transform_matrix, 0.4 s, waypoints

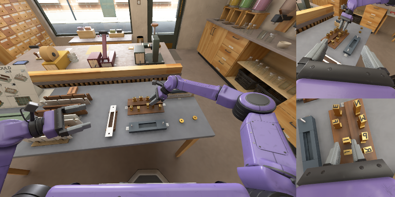R 570 -29 922, -3 61 -79, 100 5 0, 33. L 354 270 1088, 50 -81 -30, -85 -52 -3, 94. Base. Camera 128 -1 1457, 66 -1 -75, -1 -100 0
right matrix: -0.037 0.999 -0.027 0.570 0.789 0.046 0.613 -0.029 0.614 0.001 -0.789 0.922; gripper: 0.033
left matrix: 0.130 -0.854 0.503 0.354 -0.275 -0.518 -0.810 0.270 0.952 -0.033 -0.303 1.088; gripper: 0.094
base: 0.000 0.000 0.000

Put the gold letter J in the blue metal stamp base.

right matrix: -0.043 0.999 -0.034 0.569 0.789 0.055 0.612 -0.028 0.613 0.000 -0.790 0.889
left matrix: 0.131 -0.854 0.503 0.355 -0.275 -0.518 -0.810 0.270 0.952 -0.032 -0.303 1.088
